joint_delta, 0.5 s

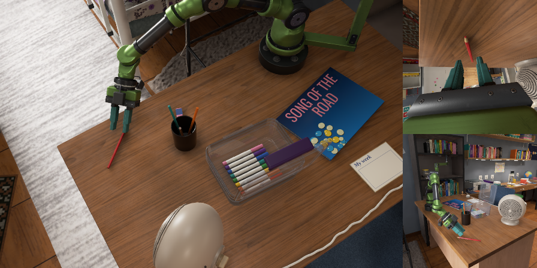R joints 54 55 -7 74 -97 -52 89, 435 -455 49, 72 -2 -69, 3 100 0, 30. Camera 1067 -18 1172, -50 -14 -85, -23 97 -2

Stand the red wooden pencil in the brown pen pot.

R503507504510513515475500
